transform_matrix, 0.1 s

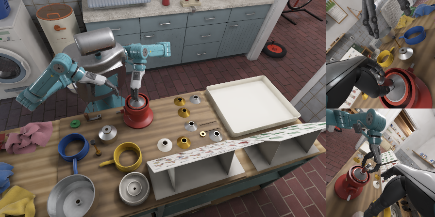R 558 -121 1095, 11 13 -99, 64 75 17, 96, tips 15 -12 123, 21 106 124, 4 106 125. L 591 28 1019, 0 0 -100, -77 64 0, 32, tips 15 -23 124, 24 -70 125, 6 -70 125. Base. Camera 1196 -289 1767, -47 40 -79, 60 80 4
right matrix: -0.765 0.635 0.108 0.558 0.644 0.753 0.133 -0.121 0.003 0.171 -0.985 1.095; gripper: 0.096; thumb: 0.015 -0.012 0.123; index: 0.021 0.106 0.124; middle: 0.004 0.106 0.125
left matrix: -0.641 -0.767 0.000 0.591 -0.767 0.641 0.004 0.028 -0.003 0.002 -1.000 1.019; gripper: 0.032; thumb: 0.015 -0.023 0.124; index: 0.024 -0.070 0.125; middle: 0.006 -0.070 0.125
base: 0.000 0.000 0.000

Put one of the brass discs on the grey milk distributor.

left matrix: -0.641 -0.767 0.000 0.591 -0.767 0.641 0.004 0.028 -0.003 0.002 -1.000 1.023; middle: 0.006 -0.071 0.125
